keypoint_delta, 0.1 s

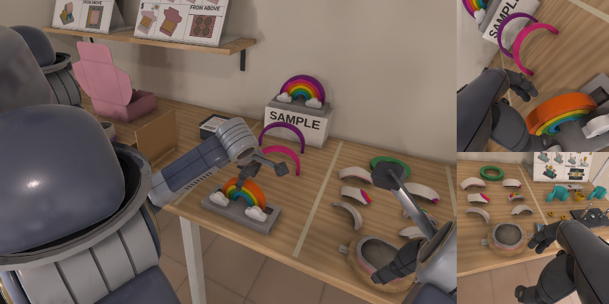R 249 365 243, -16 93 34, 91 0 41, 58, tips 15 10 124, 23 83 125, 6 83 125, -10 40 66, -22 39 59. L 44 471 584, -20 97 15, -51 4 -86, 58, tips 15 -10 124, 24 -83 125, 6 -83 125, -10 -40 66, -21 -39 60. Base. Camera 576, 0 55 84, 100 1 0

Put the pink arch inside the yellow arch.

R500500500504500501496500498t500500500i500500500r500501499l500500500 L502479501508503500506501501t500500500i500500500m500500500r500500499l500500500 B500500500
